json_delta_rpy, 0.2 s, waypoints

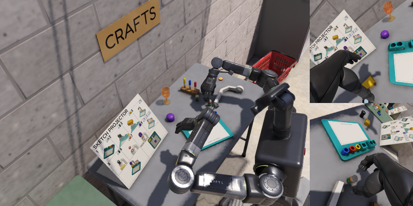R 458 -400 75, 0 0 -100, 17 98 0, 50, tips 14 14 125, 23 79 125, 6 79 125, -10 40 66, -21 39 60. L 441 2 194, 0 0 -100, -99 17 0, 96, tips 15 12 123, 21 -106 124, 4 -106 125, -13 -107 122, -28 -104 102. Base. Camera 142 800 1277, 37 -61 -70, -90 -42 -10

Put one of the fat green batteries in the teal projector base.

{"right": {"position": {"x": -0.2, "y": 0.0, "z": -3.0}, "rotation": {"roll": -0.1, "pitch": -0.1, "yaw": -0.3}, "grip": 0.53, "thumb": {"thumb_x": 0.1, "thumb_y": -0.3, "thumb_z": 0.0}, "index": {"index_x": 0.0, "index_y": 0.2, "index_z": 0.0}, "middle": {"middle_x": 0.0, "middle_y": 0.2, "middle_z": 0.0}, "little": {"little_x": 0.1, "little_y": 0.2, "little_z": -0.1}}, "left": {"position": {"x": -0.6, "y": -0.1, "z": 0.2}}}
